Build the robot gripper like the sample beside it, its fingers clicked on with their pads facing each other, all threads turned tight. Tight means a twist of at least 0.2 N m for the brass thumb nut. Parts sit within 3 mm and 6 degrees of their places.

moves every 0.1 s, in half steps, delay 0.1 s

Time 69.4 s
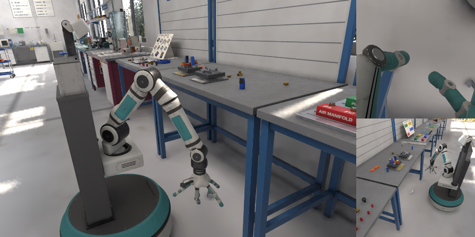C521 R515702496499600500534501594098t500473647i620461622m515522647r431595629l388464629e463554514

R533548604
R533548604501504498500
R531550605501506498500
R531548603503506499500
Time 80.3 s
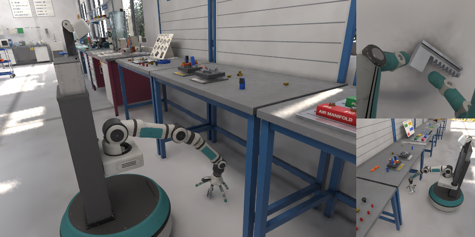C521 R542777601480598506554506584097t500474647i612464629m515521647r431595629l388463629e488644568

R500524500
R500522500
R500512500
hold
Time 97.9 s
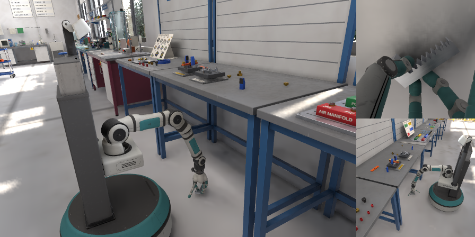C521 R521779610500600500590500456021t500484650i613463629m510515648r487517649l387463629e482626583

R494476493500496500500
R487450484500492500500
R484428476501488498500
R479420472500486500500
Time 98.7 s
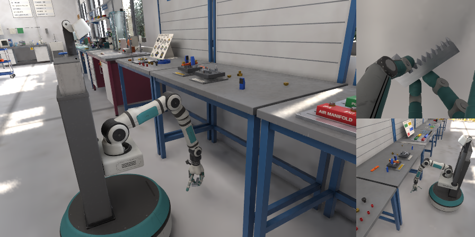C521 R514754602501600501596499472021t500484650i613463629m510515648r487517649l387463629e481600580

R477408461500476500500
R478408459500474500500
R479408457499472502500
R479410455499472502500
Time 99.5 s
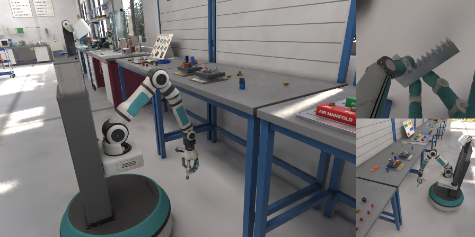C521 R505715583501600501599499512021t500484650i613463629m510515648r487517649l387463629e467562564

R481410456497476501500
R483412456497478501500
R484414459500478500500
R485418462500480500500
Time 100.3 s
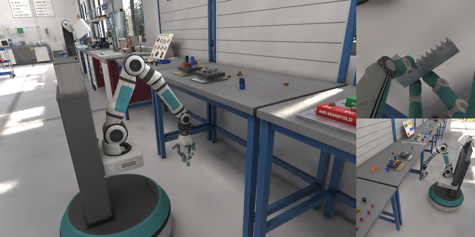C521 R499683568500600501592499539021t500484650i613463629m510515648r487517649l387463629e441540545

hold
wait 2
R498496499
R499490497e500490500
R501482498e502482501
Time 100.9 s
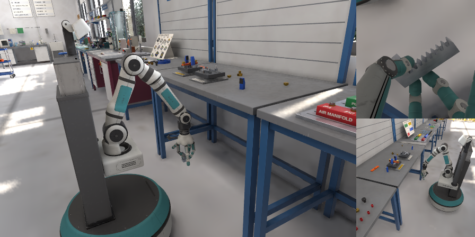C521 R499683568500600500592499540021t500484650i613463629m510515648r487517649l387463629e440540545

R500476500e504476502
R500470500e502470501
R498464499e500464500
R499458497e498460499
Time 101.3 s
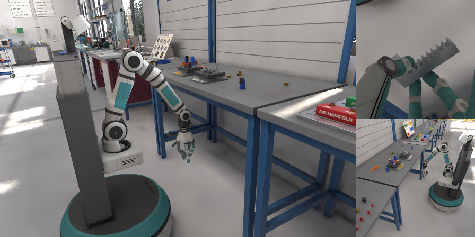C521 R499678568500600500592499540021t500484650i613463629m510515648r487517649l387463629e440535545

R498452499e494456498
R500446500e493454497
R500448500e494456498
R501452498e498458499
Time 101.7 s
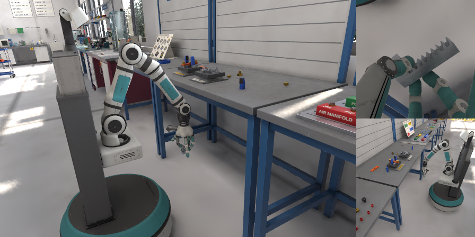C521 R499668568500600500592499540021t500484650i613463629m510515648r487517649l387463629e439526544

R501458498e500458500
R501458498e502458501
R498458499e502458501
R498456499e500458500
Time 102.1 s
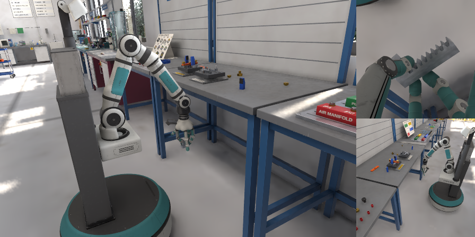C521 R499659568500600500592499540021t500484650i613463629m510515648r487517649l387463629e439517544

R498456499e498458499
R501458498e500458500
R501456498e500458500
R500456500e500458500
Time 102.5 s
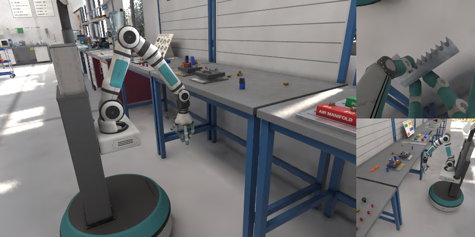C521 R499650568500600500592499540021t500484650i613463629m510515648r487517649l387463629e439508544

R498458499e500458500
R498456499e498458499
R499456497e498458499
R501456498e500458500
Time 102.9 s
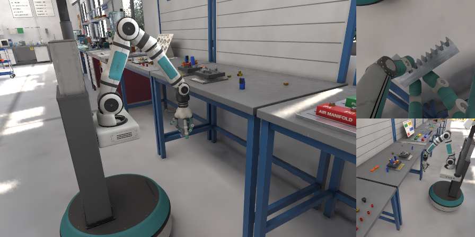C521 R499641568500600500592499540021t500484650i613463629m510515648r487517649l387463629e439499544

R501458498e502458501
R498458499e502458501
R498456499e500458500
R498456499e500458500
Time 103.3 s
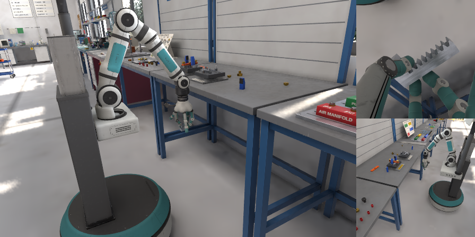C521 R499632568500600501592499540021t500484650i613463629m510515648r487517649l387463629e439490544

R501456498e500458500
R499456497e498458499
R499456497e498458499
R498458499e500458500
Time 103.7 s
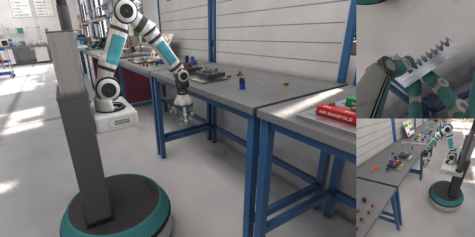C521 R499623568500600500592499540021t500484650i613463629m510515648r487517649l387463629e439481544

R500456500e500458500
R501458498e502458501
R499456497e500458500
R499456497e500458500
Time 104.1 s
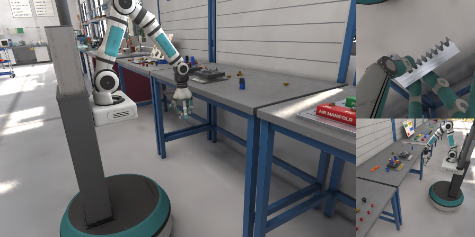C521 R499614568500600500592499540021t500484650i613463629m510515648r487517649l387463629e439472544

R498456499e500458500
R498458499e502458501
R498456499e500458500
R501456498e500458500
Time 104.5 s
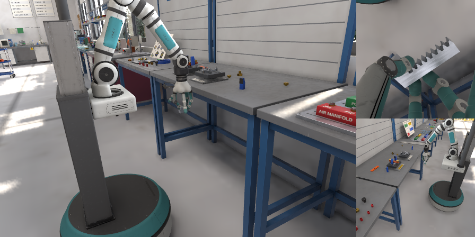C521 R499605568500600500592499540021t500484650i613463629m510515648r487517649l387463629e439462544

R501456498e500458500
R499456497e500458500
R499454497e498458499
R499458497e500458500
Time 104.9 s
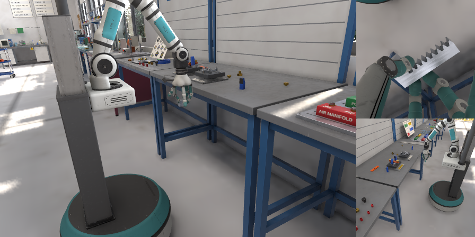C521 R499596568500600500592499540021t500484650i613463629m510515648r487517649l387463629e439453544

R498460499e502460501
R498462499e504460502
R499466497e507462503
R499474497e507470503
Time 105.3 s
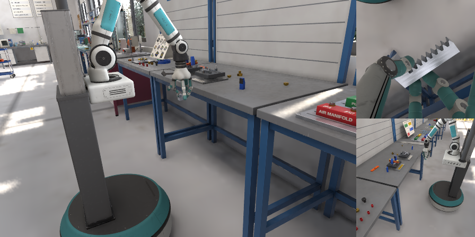C521 R499587568500600501592499540021t500484650i613463629m510515648r487517649l387463629e439445545

R499482497e504480502
R498488499e500490500
hold
hold
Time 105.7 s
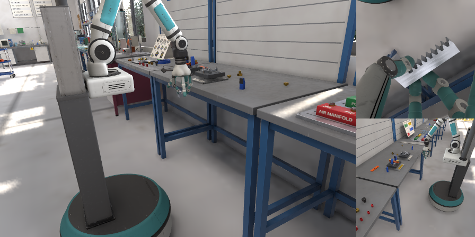C521 R499583568500600500592500540021t500484650i613463629m510515648r487517649l387463629e441440545

hold
R501492498
R499482497e498486499
R499468497e500470500
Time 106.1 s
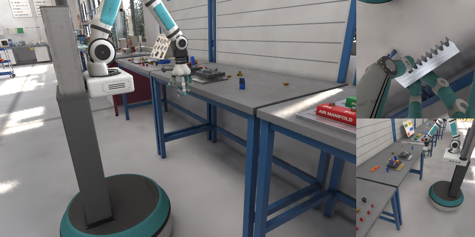C521 R499583568500600500592499540021t500484650i613463629m510515648r487517649l387463629e440440545

R499458497e500458500
R499448497e494456498
R499446497e491454496
R499450497e496456498
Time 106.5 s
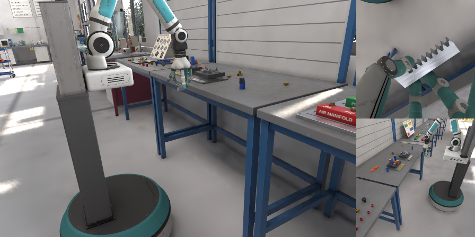C521 R499573568500600501592499540021t500484650i613463629m510515648r487517649l387463629e440432545

R498454499e498456499
R500454500e500458500
R499456497e500458500
R499458497e502458501
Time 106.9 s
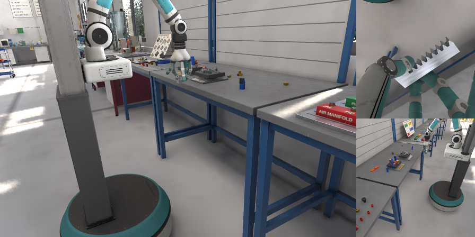C521 R499563568500600500592499540021t500484650i613463629m510515648r487517649l387463629e439423544

R499458497e500458500
R499456497e500458500
R499456497e500458500
R498456499e500458500
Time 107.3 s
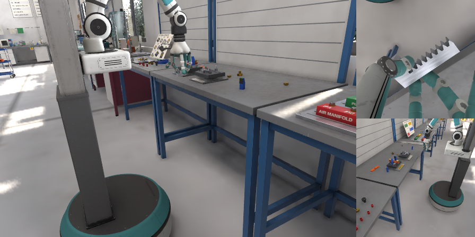C521 R499554568500600500592499540021t500484650i613463629m510515648r487517649l387463629e439414544

R498464499e506460502
R499474497e511468505
R499488497
hold
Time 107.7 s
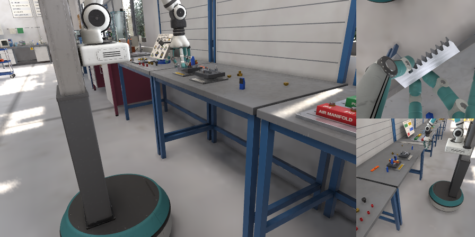C521 R499548568500600500592499540021t500484650i613463629m510515648r487517649l387463629e440405545

hold
hold
hold
hold
B504502500
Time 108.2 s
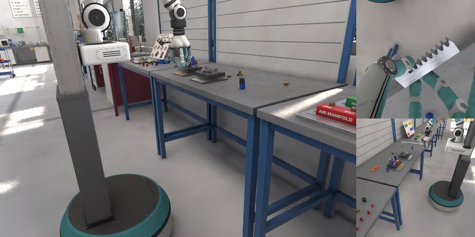C521 R499548568500600500592499540021t500484650i613463629m510515648r487517649l387463629e440405545

B511505500
B520510500
B528513500
B535517500
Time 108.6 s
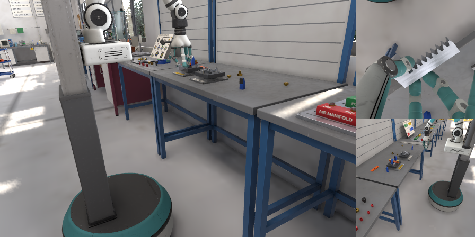C521 R501548571501600501592499540021t500484650i613463629m510515648r487517649l387463629e443405549

B541519500
B546522499
B549524499
B552525500
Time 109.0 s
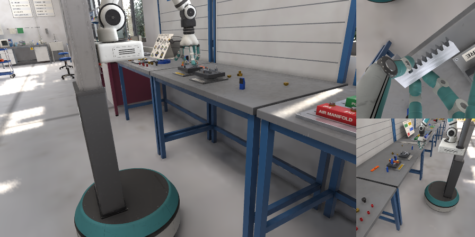C521 R513548586501600501592499540021t500484650i613463629m510515648r487517649l387463629e455405563

B554525500
B554525500
B553525500
B550524500
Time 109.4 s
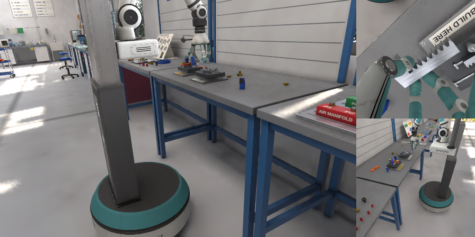C521 R530548605500600500592499540021t500484650i613463629m510515648r487517649l387463629e471405583

B547523500
B542520500
B536517499
B529514499
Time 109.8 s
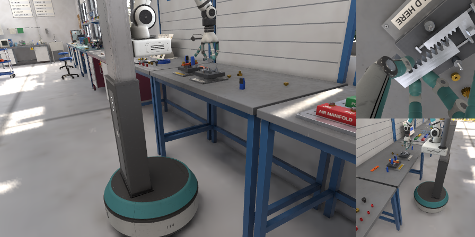C521 R544548623500600500592500540021t500484650i613463629m510515648r487517649l387463629e485405600

B522511500
B514507500
B506503500
hold
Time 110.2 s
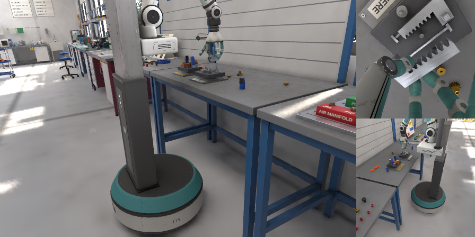C521 R551548632500600500592500539021t500484650i613463629m510515648r487517649l387463629e492405609

hold
R503512497499500504500
R509528499496500509500
R510540497496502511500
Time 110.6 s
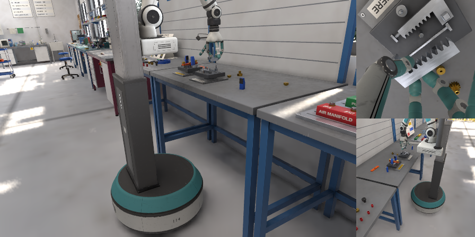C521 R551549631500600500592500539021t500484650i613463629m510515648r487517649l387463629e494405609

R508542497497502507500
R501538496
R499532497
R498518499
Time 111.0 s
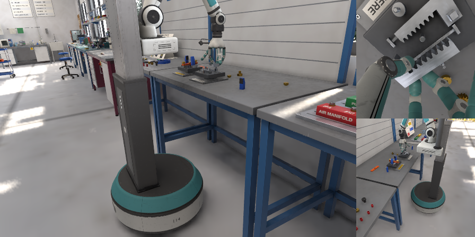C521 R553558631494600498592507539021t500484650i613463629m510515648r487517649l387463629e504411613

hold
hold
hold
R499506497499500502500
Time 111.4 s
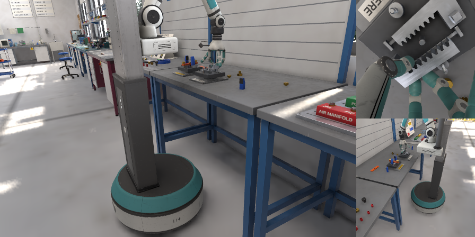C521 R553560632494600498592507539021t500484650i613463629m510515648r487517649l387463629e505412614

R499514497
R499518497
R499516497
R499514497
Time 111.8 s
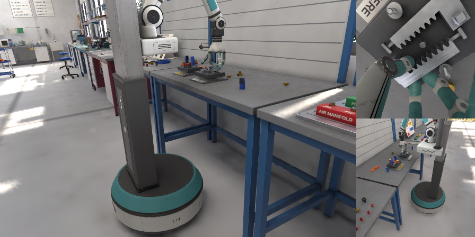C521 R553564631493600497592508539021t500484650i613463629m510515648r487517649l387463629e508413614

R499510497
R498508499
R498506499
hold
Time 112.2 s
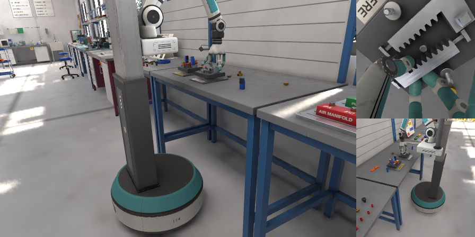C521 R552566631493600497592508539021t500484650i613463629m510515648r487517649l387463629e510415615

R499500497
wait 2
Rt500507497m500498499r501497499
R499498497500502500500t500502499m500499500r500499500
Rt500499500m501500500r500501500
Rm501500500r499500500
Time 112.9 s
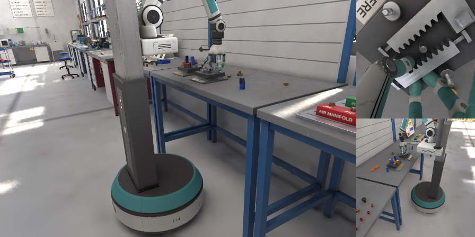C521 R552567631493600497592508538021t500484650i613463629m510515648r487517649l387463629e510415615

Rt500499500m501501500r499501500
Rt500499500
Rt500497500m502503500r498503500
Rt500493498m503504499r497504498
Rt500492498m505506499r497504498
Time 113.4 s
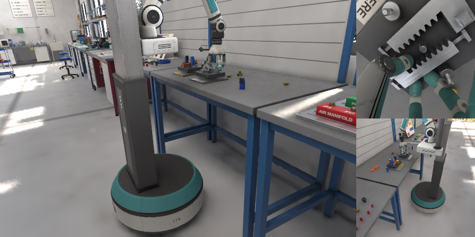C521 R552567631493600497592508538026t500481650i613463629m511517648r486519649l387463629e510415615

Rt500496498m503503499r499502498
Rt500499498r500500499
R498500499500502500500t500501499m502501500r502498500
R500500500500506500500t500501499r502498500
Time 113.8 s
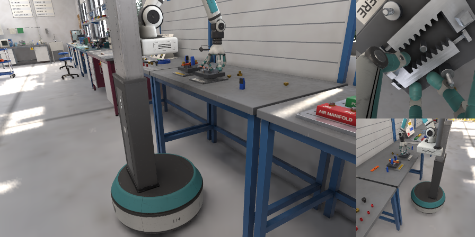C521 R553567631493600497592508537034t500475647i613463629m513520647r484521647l387463629e510415615

R502494501500510500500m503500500
R507470503
R518450509m501500500
R554466526501498496500m499499500
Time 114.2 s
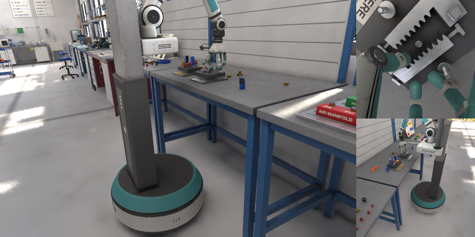C521 R554563632493600497594508533033t500476647i613463629m516520647r486520647l387463629e509414615

R589498542502496494500m498499500
R607520550501494496500
R608524552501494496500
R606524551502494494500
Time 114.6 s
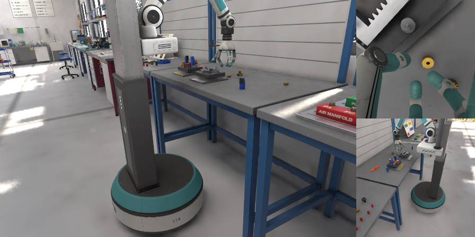C521 R573563641495600498593505536032t500476646i613463629m514519647r486520647l387463629e515419618

R601522549503496493500
R585518541503496493500
R565514531
R537506515501498496500
